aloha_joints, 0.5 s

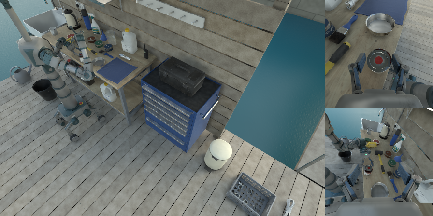R joints 46 54 -2 131 -65 74 -27, 352 -162 1304, 24 90 -36, 94 -12 31, 96. L joints 7 15 -20 136 -134 83 -20, 374 15 997, 36 -74 -57, -90 -44 0, 68. Torso joints 422. Base. Camera -252 -1862 2281, 44 42 -80, 69 -72 0
[0.125, 0.267, -0.354, 2.377, -2.335, 1.451, -0.341, 0.71, 0.802, 0.948, -0.027, 2.288, -1.134, 1.300, -0.474, 1.00, 0.422, 0.000, 0.000, 0.000]

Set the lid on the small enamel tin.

[0.120, 0.257, -0.373, 2.362, -2.357, 1.435, -0.347, 0.58, 0.802, 0.948, -0.026, 2.288, -1.133, 1.300, -0.475, 1.00, 0.422, 0.000, 0.000, 0.000]
